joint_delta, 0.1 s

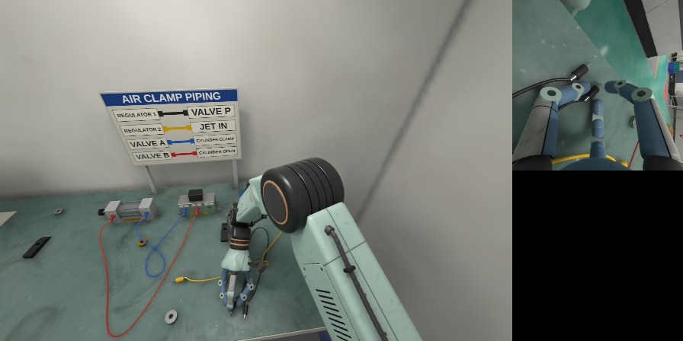R joints -21 44 96 -155 -77 80, 279 240 872, -75 20 -63, -8 92 39, 26, tips 0 -21 147, 18 11 147, -18 11 146. Torso joints 260. Base. Head -7 38. Camera 60 199 1522, 79 -10 -61, -13 -99 0

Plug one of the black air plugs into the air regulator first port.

R500505498501503499501t500501499i500500499m500500500 B500500500
